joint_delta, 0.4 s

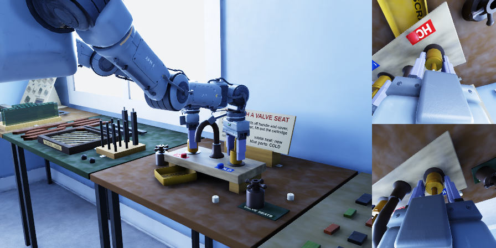R joints 45 -12 -8 40 29 -85 5, 644 -125 106, 0 1 -100, -34 -94 -1, 52. L joints 61 -7 -21 15 -46 -69 -161, 644 86 106, 0 0 -100, 65 76 0, 43. Torso joints 602. Base. Camera -304 -852 496, 68 70 -23, 71 -70 -4

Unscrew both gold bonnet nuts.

R499501499502494499493478 L499500501502501498514487 B500500500
